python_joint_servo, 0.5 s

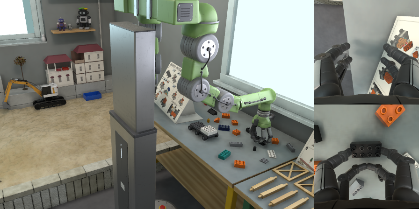R joints 1 -5 53 41 145 108 -126, 523 -205 20, 0 0 -100, 0 -100 0, 57, tips 18 -37 146, 18 35 146, -18 6 140, -18 -5 140. L joints 64 -29 69 61 136 125 -108, 238 523 79, 0 0 -100, 100 2 0, 72, tips 18 44 147, 18 -44 146, -18 -43 147, -18 43 147. Torso joints 776. Base. Camera -620 -1074 798, 47 79 -40, 86 -50 2
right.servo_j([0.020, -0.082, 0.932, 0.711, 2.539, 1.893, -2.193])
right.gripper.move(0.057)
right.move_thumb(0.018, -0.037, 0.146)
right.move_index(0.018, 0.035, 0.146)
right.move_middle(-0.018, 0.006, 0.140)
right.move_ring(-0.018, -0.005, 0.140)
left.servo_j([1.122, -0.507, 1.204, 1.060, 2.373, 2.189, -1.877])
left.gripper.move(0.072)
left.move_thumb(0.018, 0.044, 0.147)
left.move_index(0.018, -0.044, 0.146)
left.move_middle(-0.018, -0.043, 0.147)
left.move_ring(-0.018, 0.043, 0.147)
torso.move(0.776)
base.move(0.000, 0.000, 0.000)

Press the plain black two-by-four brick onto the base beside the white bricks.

right.servo_j([-0.097, -0.293, 1.076, 0.916, 2.442, 2.087, -1.747])
right.gripper.move(0.042)
right.move_thumb(0.018, -0.005, 0.137)
right.move_index(0.018, -0.009, 0.129)
right.move_middle(-0.018, -0.006, 0.133)
right.move_ring(-0.018, 0.007, 0.133)
left.servo_j([1.124, -0.508, 1.205, 1.060, 2.373, 2.189, -1.878])
left.move_middle(-0.018, -0.044, 0.147)
left.move_ring(-0.018, 0.044, 0.147)
